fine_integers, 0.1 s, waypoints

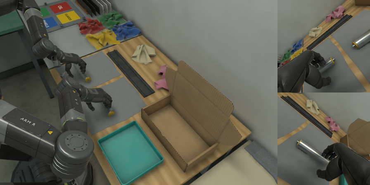R 382 -176 62, 1 0 -100, 100 -1 1, 45, tips 14 17 125, 21 77 125, 4 77 125, -13 78 121, -28 80 110. L 381 78 62, 1 -1 -100, -100 1 -1, 46, tips 15 -17 125, 21 -77 126, 4 -78 126, -13 -78 121, -28 -80 109. Base. Camera 211 -774 841, 36 55 -76, 84 -55 0
38199,-17567,6237,22236,22087,26,4523,1446,1693,12457,2095,7722,12545,398,7711,12540,-1255,7752,12133,-2782,8019,10959,38142,7776,6250,-22102,22299,-150,4556,1545,-1668,12457,2061,-7694,12555,401,-7753,12556,-1287,-7811,12131,-2804,-7985,10915,0,0,0

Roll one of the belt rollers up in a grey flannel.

35469,-21756,6237,22154,22259,-3,4461,1449,1673,12457,2091,7701,12545,403,7679,12536,-1252,7708,12136,-2780,7956,10960,35158,1366,6250,-22224,22223,-5,4564,1553,-1699,12456,2081,-7645,12555,408,-7696,12551,-1283,-7744,12133,-2799,-7937,10917,38,2,3
